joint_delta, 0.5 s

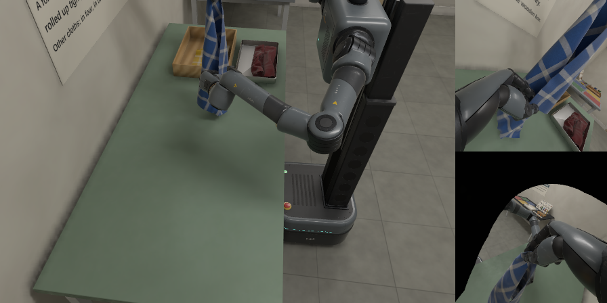R joints 97 24 -31 50 126 -116 -42, 519 29 499, -33 4 -94, -48 85 21, 0, tips 17 39 125, 24 53 125, 6 49 125, -14 43 56. L joints 27 73 -32 118 128 -35 17, 502 87 228, -34 -85 -41, -93 37 0, 2, tips 17 -35 123, 24 -55 124, 6 -51 124, -13 -41 67. Torso joints 668. Base. Camera 391 1151 963, 5 -68 -73, -100 -8 1

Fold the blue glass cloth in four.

Rt503524490i499488495m500489494r500500500 L500500500500500500500498t500492501i500507500m500504500r500500500 B500500500
